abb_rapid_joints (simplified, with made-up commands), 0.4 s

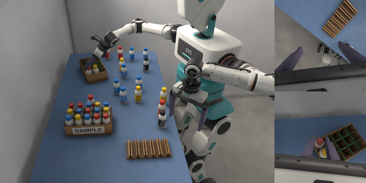R joints 74 69 -71 104 -132 82 72, 566 -472 135, 51 -38 -77, -60 -80 0, 33. L joints 143 64 -125 119 115 -92 74, 361 300 214, 0 0 -100, 42 -91 0, 128. Torso joints 365. Base. Camera 872 880 919, -35 -72 -60, -90 44 0
T_ROB_R: MoveAbsJ [73.9,69.0,-71.2,104.1,-132.2,82.0,71.7], v10, fine, tool0;
T_ROB_R: g_MoveTo 32.8;
T_ROB_L: MoveAbsJ [142.9,64.2,-125.2,119.3,115.0,-92.2,73.7], v10, fine, tool0;
T_ROB_L: g_MoveTo 128.0;
Set_torso [364.9];
Set_base [0.0,0.0,0.0];

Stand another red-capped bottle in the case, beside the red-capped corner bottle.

T_ROB_R: MoveAbsJ [79.3,59.4,-71.1,100.6,-125.9,88.2,66.5], v300, fine, tool0;
T_ROB_R: g_MoveTo 50.4;
T_ROB_L: MoveAbsJ [142.9,64.3,-125.2,119.3,114.9,-92.1,73.7], v10, fine, tool0;
Set_base [-0.1,0.0,0.0];
